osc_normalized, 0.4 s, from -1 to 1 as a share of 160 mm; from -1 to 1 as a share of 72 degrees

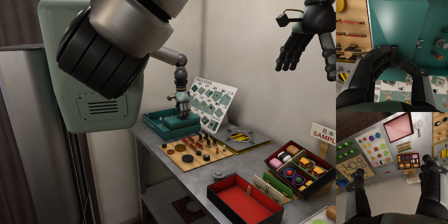R 550 -103 1334, 0 0 -100, 0 100 0, 126, tips 0 -75 145, 23 74 147, 0 74 147, -23 74 147. L 405 585 971, 2 -2 -100, -28 96 -2, 7, tips 0 16 144, 23 -9 146, 0 -9 146, -23 -9 147. Base. Camera 99 -581 1432, 18 92 -34, 98 -20 -3

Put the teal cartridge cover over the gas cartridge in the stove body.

[0.000, 0.000, 0.000, 0.000, 0.000, 0.000, -1.00, 0.000, 0.000, 0.000, 0.000, 0.000, 0.000, 0.000, 0.000, 0.000, 0.000, 0.000, 0.000, -0.032, 0.019, -0.033, 0.000, 0.000, 0.000, 1.00, 0.000, 0.006, 0.000, 0.000, 0.000, 0.000, 0.000, 0.000, 0.000, 0.000, 0.007, -0.007, 0.000, 0.000, 0.000]
